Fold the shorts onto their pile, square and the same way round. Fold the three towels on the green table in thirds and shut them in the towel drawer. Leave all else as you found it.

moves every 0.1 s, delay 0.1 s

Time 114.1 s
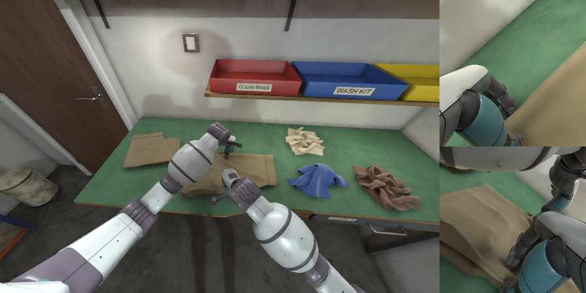C545 R508662336498599511486489598025t521531654i530575655m506577654e594651232 L512662389498600493466493406027t521465653i530416655m506420654e425637290 E506546

R499503504502500500500t500508500i500494500m500495500 L498504497t500497500m500504500
R499503505t500510499i500494500m500495500 L499505497498500501500t500497500i500506500m500505500
R500503504t500511499i500493500m500495500 L498505497t500497500i500508499m500505500
R500503504502500500500t500510499i500493499m500495500 L498506496497500501500t500497500i500509499m500505500
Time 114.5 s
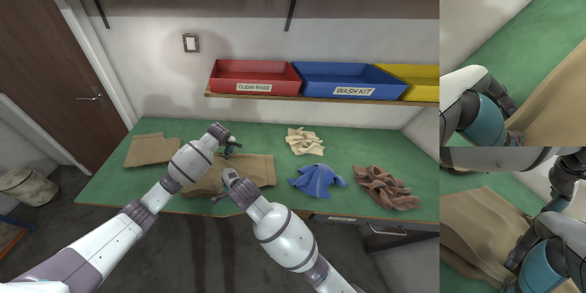C545 R507662337498599513486487598015t521534654i530568655m506571655e594651232 L511661388498600492466491406020t521462653i530418656m506425654e425637290 E506546

R500502504t500509499i500494499m500495500 L498505496t500497500i500509499m500505500
Rt500509499m500495500 Lt500497500i500508499m500505500
R500503503t500510499m500495500 Lt500497500i500508499m500505500
Rt500506498m500499499 L499505499t500496500i500508499m500506499
